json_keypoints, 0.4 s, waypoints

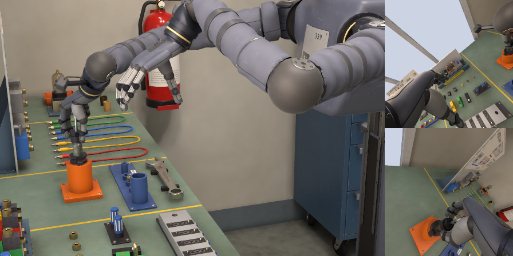R 682 -212 165, 1 0 -100, 51 -86 1, 35, tips 14 22 124, 24 72 125, 7 72 125, -10 43 56, -22 42 51. L 542 117 334, 0 0 -100, -100 0 0, 96, tips 15 12 123, 21 -106 124, 4 -106 125, -13 -107 122, -28 -104 102. Base. Camera 776 1385 697, -23 -92 -31, -97 25 -2
{"right": {"points": [681.3, -211.6, 284.5, 667.8, -188.3, 164.4, 696.0, -235.8, 164.7], "thumb": [14.5, 21.5, 124.2], "index": [24.0, 71.9, 125.2], "middle": [6.8, 71.7, 125.3], "ring": [-9.9, 43.0, 56.1], "little": [-22.0, 41.6, 51.3]}, "left": {"points": [541.8, 117.2, 453.5, 483.7, 117.1, 333.6, 599.7, 117.1, 333.5], "thumb": [15.1, 12.0, 123.1], "index": [21.1, -105.7, 124.2], "middle": [4.0, -106.2, 125.3], "ring": [-12.5, -106.9, 121.5], "little": [-28.1, -104.4, 102.2]}, "base": [0.0, 0.0, 0.000]}

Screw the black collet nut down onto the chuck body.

{"right": {"points": [680.9, -210.9, 283.9, 651.4, -206.9, 164.1, 708.7, -215.5, 163.7], "thumb": [15.3, 20.5, 124.2], "index": [23.9, 73.2, 125.1], "middle": [6.7, 73.5, 125.5], "ring": [-9.9, 39.6, 64.2], "little": [-21.1, 39.2, 58.9]}, "left": {"points": [541.6, 117.2, 453.7, 483.6, 117.2, 333.7, 599.6, 117.2, 333.7]}, "base": [-0.1, 0.0, 0.000]}
